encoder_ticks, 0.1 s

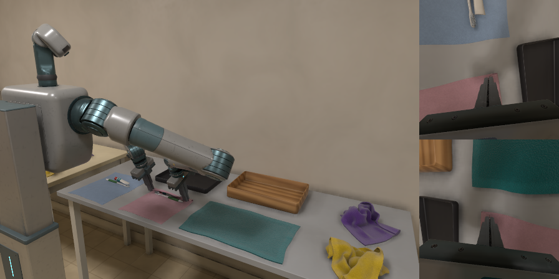R joints 46 61 -80 128 -146 73 -13, 492 -305 833, 37 0 -93, -93 7 -37, 2. L joints 80 -1 -119 106 -130 76 27, 498 -82 833, 37 1 -93, 93 -6 37, 2. Torso joints 796. Base. Camera -642 -1046 1532, 85 45 -28, 47 -88 1
2570,2742,1134,3501,385,2874,1899,2,2963,2042,688,3257,573,2910,2356,2,796,0,0,2048

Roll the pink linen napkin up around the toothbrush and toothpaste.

2556,2749,1131,3517,356,2874,1914,0,2959,2038,683,3273,555,2925,2378,0,796,0,0,2048
